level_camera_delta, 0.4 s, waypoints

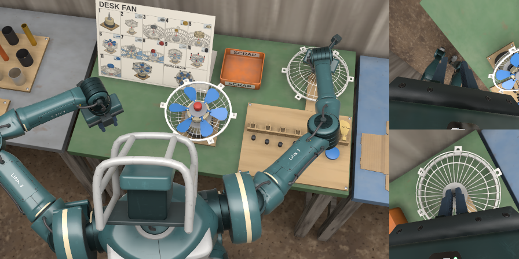R 394 1495 958, 21 88 42, 89 0 -45, 8. L -314 1346 663, -1 100 1, 88 0 47, 29. Base. Camera 1574, -3 90 43, 100 4 0

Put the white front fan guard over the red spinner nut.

R473436490500492500492 L500500500
